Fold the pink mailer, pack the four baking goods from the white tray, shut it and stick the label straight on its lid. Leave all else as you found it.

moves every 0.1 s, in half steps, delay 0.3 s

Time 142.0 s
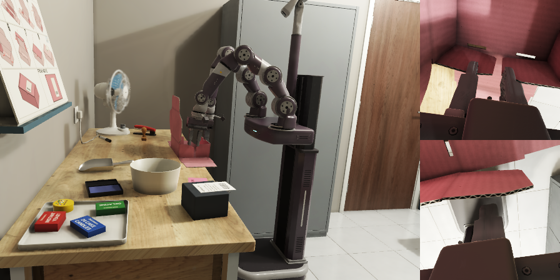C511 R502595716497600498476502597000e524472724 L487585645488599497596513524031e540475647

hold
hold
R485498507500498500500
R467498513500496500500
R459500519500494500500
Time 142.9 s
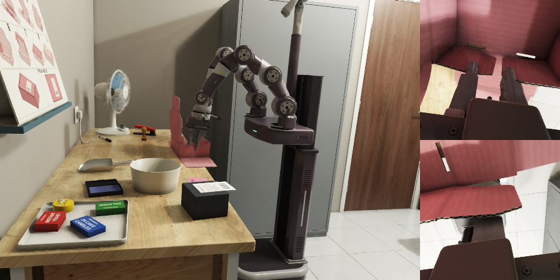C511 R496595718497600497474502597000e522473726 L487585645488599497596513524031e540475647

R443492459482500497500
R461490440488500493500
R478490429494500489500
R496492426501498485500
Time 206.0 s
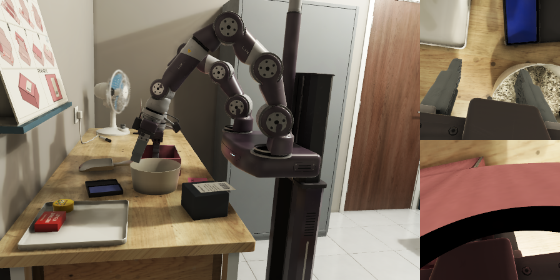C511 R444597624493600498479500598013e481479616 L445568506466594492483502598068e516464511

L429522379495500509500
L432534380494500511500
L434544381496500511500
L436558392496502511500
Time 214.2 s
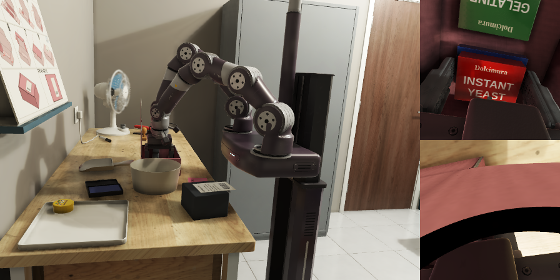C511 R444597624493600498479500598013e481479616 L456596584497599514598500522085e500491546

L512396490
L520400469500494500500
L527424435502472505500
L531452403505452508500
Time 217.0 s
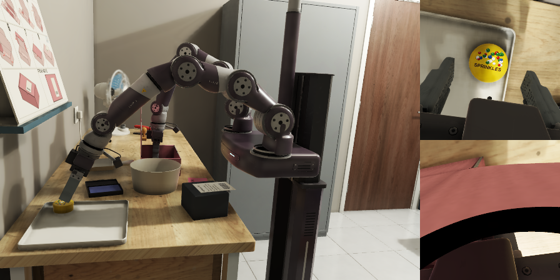C511 R444597624493600498479500598013e481479616 L406589479457590491479500598085e487497495

L478512496500500504496
L459526491500500506500
L467538492499500504496
L485534494
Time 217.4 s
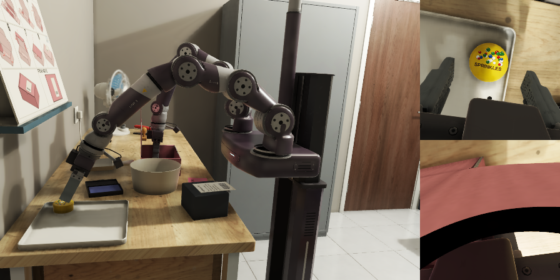C511 R444597624493600498479500598013e481479616 L405589479456590491479500598085e487497495

L499520491499500502496
L506506485
L509498478499500502496
L509500476
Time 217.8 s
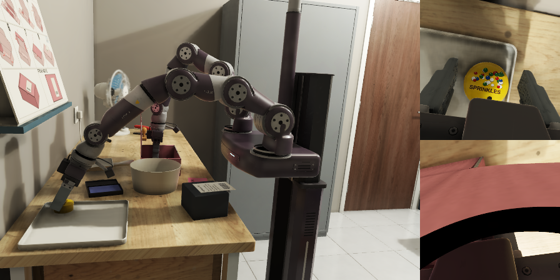C511 R444597624493600498479500598013e481479616 L399597478454589490479500598073e483506494

L506510483
L502518494
L503516499
hold
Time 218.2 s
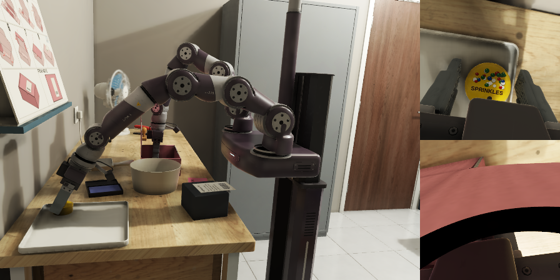C511 R444597624493600498479500598013e481479616 L400598474454588490479500598069e484507491

hold
L502486501
L501472503
L502472501
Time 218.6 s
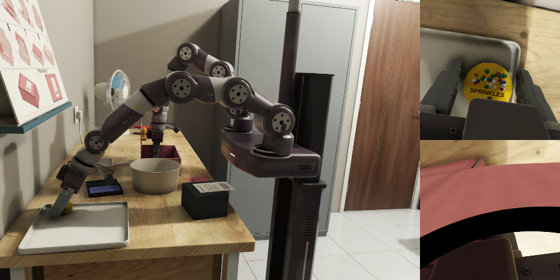C511 R444597624493600498479500598013e481479616 L400599474454588490479500598069e483508491

hold
L504498491
L504498484
L506498479498500499500
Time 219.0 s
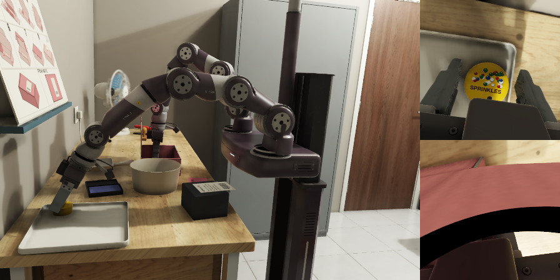C511 R444597624493600498479500598013e481479616 L400596474454588490479500598069e484505492

L508498479
L506498485
hold
hold
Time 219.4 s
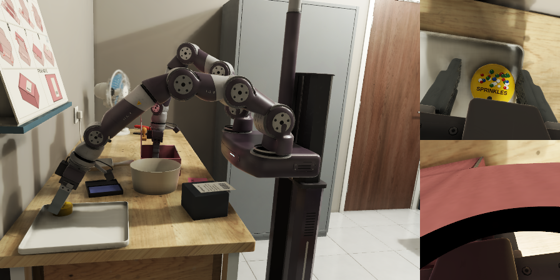C511 R444597624493600498479500598013e481479616 L401595470454588489479501598069e484506490

hold
L506510502501500498500
L508522501
L508518501501500498500
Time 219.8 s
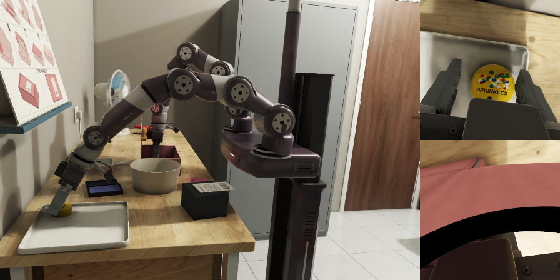C511 R444597624493600498479500598013e481479616 L401595469454588489479501598069e484506489

hold
hold
hold
hold
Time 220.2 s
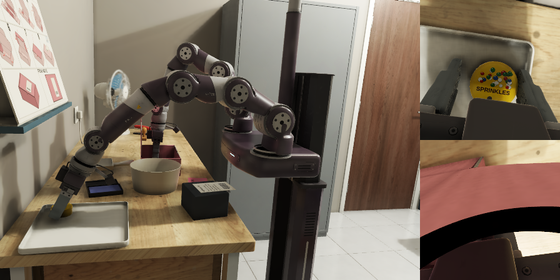C511 R444597624493600498479500598013e481479616 L402599470455589490479501598069e484507489

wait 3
L503496499500500500496
hold
L501498498500500500496
hold
L502498501500500500496
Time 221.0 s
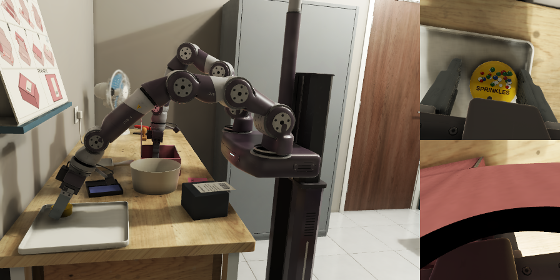C511 R444597624493600498479500598013e481479616 L402598469455589490479501598065e484507489

hold
L502498501500500500496
hold
hold
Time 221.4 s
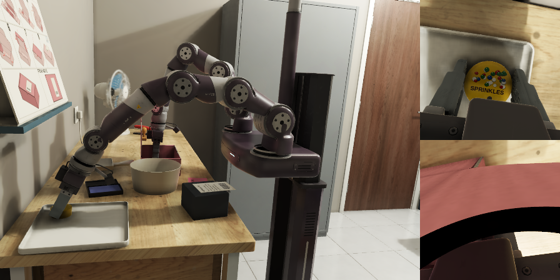C511 R444597624493600498479500598013e481479616 L402598469456589490479501598057e484507489

L503498499500500500496
L506478502
L509440505
L525412524
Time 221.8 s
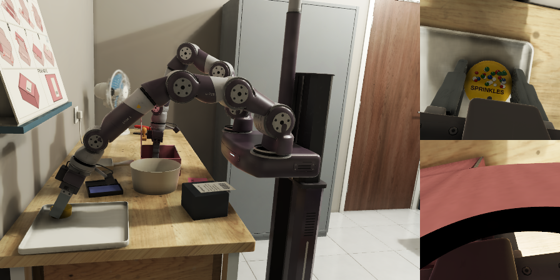C511 R444597624493600498479500598013e481479616 L402598470456589490479501598055e484507489

L552410554501500496500
L573418579502500494500
L582422587505500493500
L585434590505500493500
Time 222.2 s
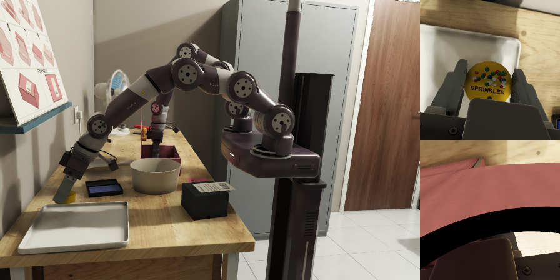C511 R444597624493600498479500598013e481479616 L407584475456589490479501598055e490493493

L590452596505500493500
L592468601503500493500
L598482603503500493500
L598488603503500493500
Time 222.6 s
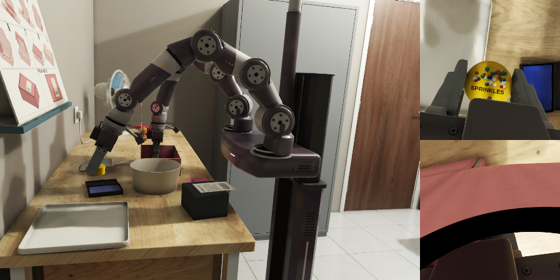C511 R444597624493600498479500598013e481479616 L422572490458590491479500598055e500478500

L598490603
L597492605504500495500
L599492604505502493500
L594492607505502493500
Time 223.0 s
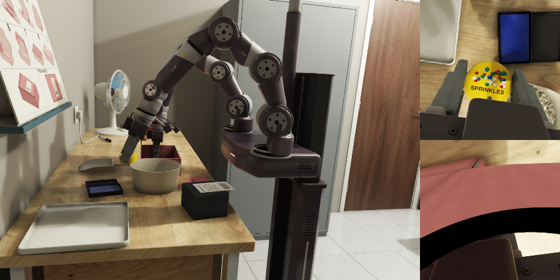C511 R444597624493600498479500598013e480479616 L441568511462592492478499598055e513468510

L587492610505500493500
L560496619505500493500
L518498627
L487502634504502495500
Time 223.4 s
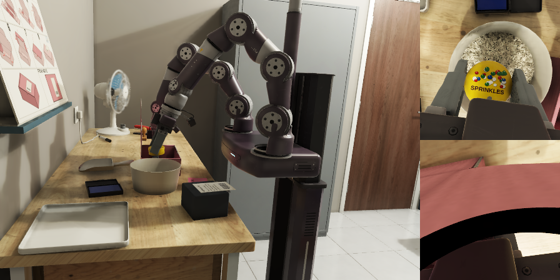C511 R444597624493600498479500598013e480479616 L460566533464593494478498598055e526463518

L473502638505500493500
L469500638
L469500638504502495500
L469500638506502496500
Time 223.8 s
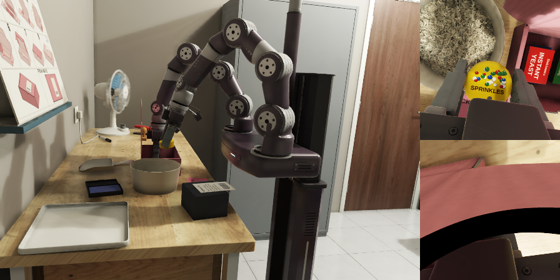C511 R444597624493600498479500598013e480479616 L462566563468595495478498598055e524467533

L467500637506502496500
L471520615503500497500
L482556576501500496500
L488586538500500496500
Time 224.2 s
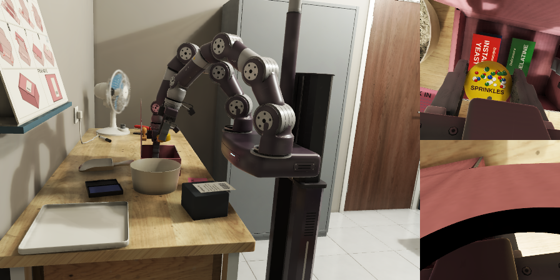C511 R444597624493600498479500598013e481479616 L456566591472596497478497598055e516478549

L492598514499502497500
L497594503499502497500
L501580498
L501554498500500500500
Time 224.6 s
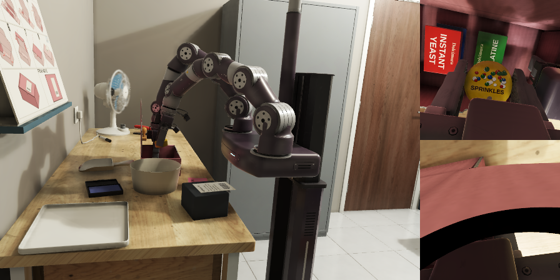C511 R444597624493600498479500598013e481479616 L453579601475597495478499597055e510490557

L501524498500500500500
hold
hold
L503498499500500500511
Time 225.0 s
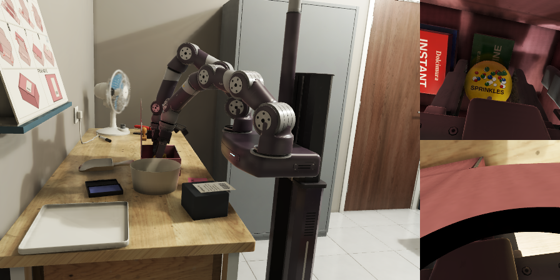C511 R444597624493600498479500598013e481479616 L452593602476597495478500598055e507501561

hold
hold
hold
L503492499
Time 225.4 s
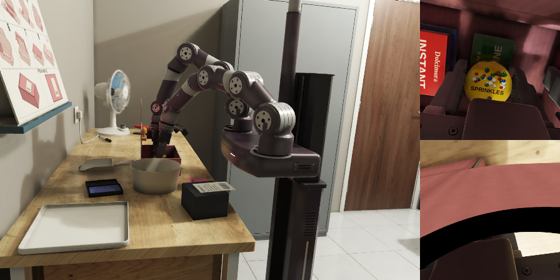C511 R444597624493600498479500598013e481479616 L452593602476597495478500598066e507501561

L503466497
L503436497
L505420498
R502498501 L510422497
R498498516 L519440479508500495500
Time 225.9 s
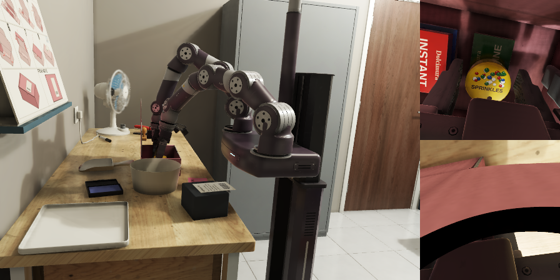C511 R444597624493600498479500598013e481479616 L452591602476597495478500598066e507500560

R493498536 L527462457518500492500
R491496546 L531474446521500489500
R492496544 L531478447519500488500
R494496528 L522484465514500492500
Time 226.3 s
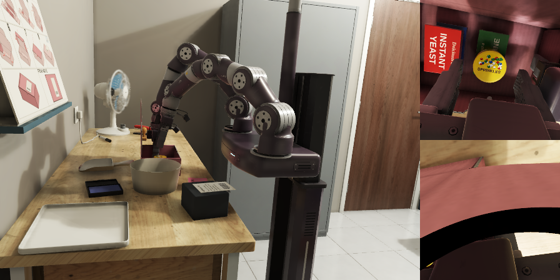C511 R444597626493600498479500598014e480479617 L454576600477597497479498598066e510490556

L510494485506500496500
hold
hold
L503498499
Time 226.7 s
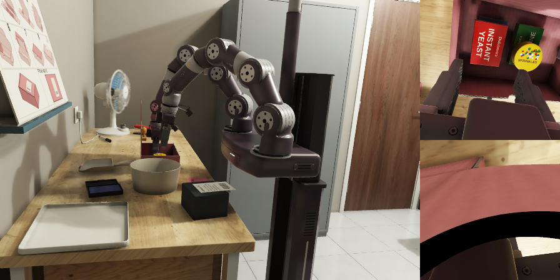C511 R442597634494600498479500598013e480481622 L459572591484598511478486597066e513479545

R503496499
hold
R503494497 L503498497
hold
L503498497
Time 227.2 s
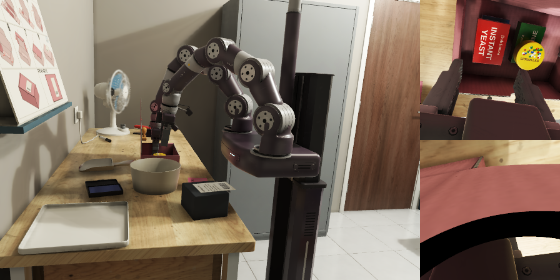C511 R442597634493600499479500598013e480481622 L459572591485598511478486597066e513479545

hold
hold
hold
R501496496 L501498496 B499499500
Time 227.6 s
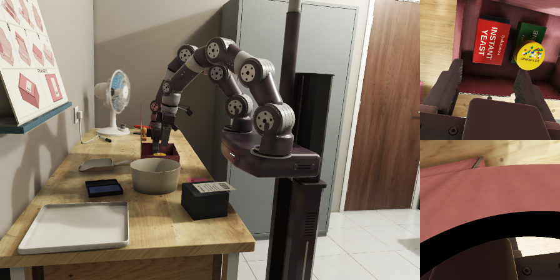C511 R442597634493600499479500598013e480480621 L459572590485598511478486597066e513478545

R500496494 L501498492 B499498500
R500496489 L502498490 B498496500
R499496487 L500498489 B497495500
R497498486 L499498487 B496494500
R498496484 L498498482 B496493500
R497496480 L497498480 B496491500
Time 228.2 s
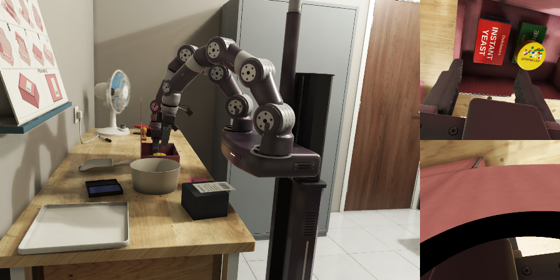C511 R442596634493600499479500598013e481480622 L459572590485598511478486597066e514478546

R496496477 L496500477 B495490500
R496498477 L496498477 B494490500
R495496474 L497498475 B494489500
R496496471 L496496471 B493488500
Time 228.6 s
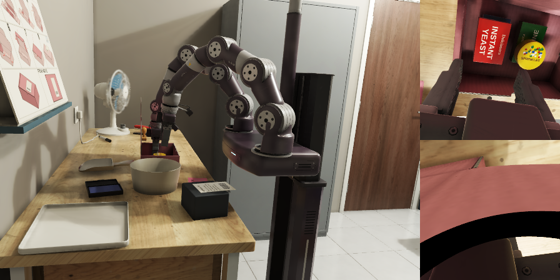C511 R442596634493600499479500598013e481480623 L459572590485598511478486597066e514477547

R494496470 L495498468 B493487500
R494498470 L492498469 B492487500
R493496467 L492498469 B492486500
R491496467 L493500467 B492485500
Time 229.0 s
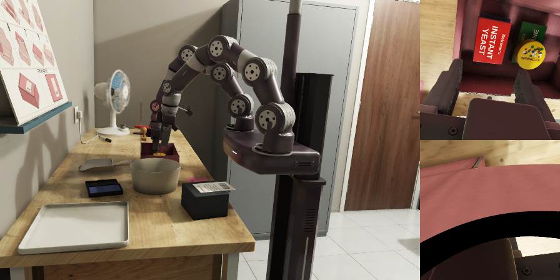C511 R442596634493600499479500598013e481480625 L459572590485598511478486597066e515476549

R494496466 L495498464 B492485500
R492498465 L494498466 B492485500
R492496465 L492498465 B491485500
R492496465 L492498465 B491484500
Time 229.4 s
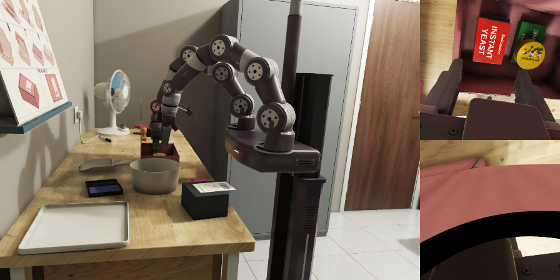C511 R442596634493600499479500598013e482480627 L459572590485598511478486597066e516475552

R494496466 L494498466 B491485500
R494496466 L494498466 B492485500
R492496465 L492498465 B492485500
R492496465 L492498465 B492485500
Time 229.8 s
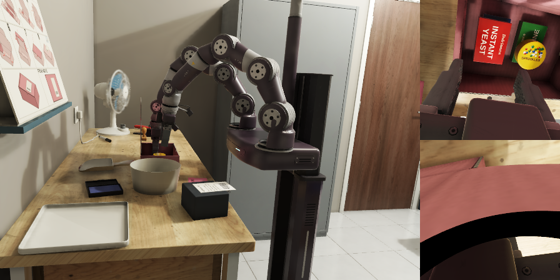C511 R442597634493600499479500598013e483481630 L459572590485598511478486597066e518475556

R492498469 L493498467 B492486500
R494496470 L494498470 B492486500
R494496470 L494498470 B493487500
R494496470 L496498471 B493488500
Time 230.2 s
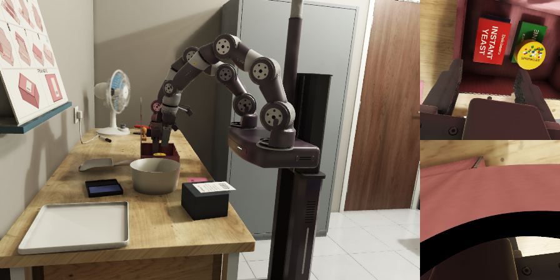C511 R442597634493600499479500598013e485481633 L459572590485598511478486597066e519474559

R495498474 L495498473 B494489500
R495496474 L497498475 B494489500
R496496477 L496498477 B494490500
R497496480 L497500480 B495491500
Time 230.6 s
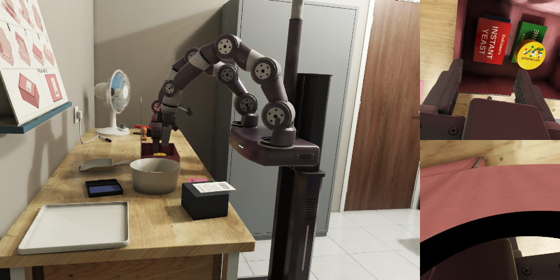C511 R442597634493600499479500598013e486482635 L459572590485598511478486597066e521473563

R498496482 L498498482 B496492500
R498496484 L498498484 B497494500
R499498487 L499498487 B497495500
R500498489 L502498490 B497496500
